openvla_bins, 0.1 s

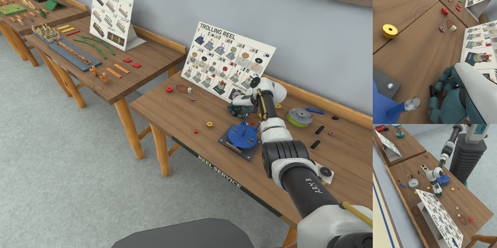R 242 -40 865, 0 64 77, -75 -51 42, 4, tips 17 33 106, 18 60 107, 7 44 67, -10 40 59, -21 40 53. Base. Camera 1483, 0 -64 -77

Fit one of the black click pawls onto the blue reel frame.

128 126 126 128 128 128 0 128 128 128 128 128 128 128 128 128 128 128 128 128 128 128 128 128 128
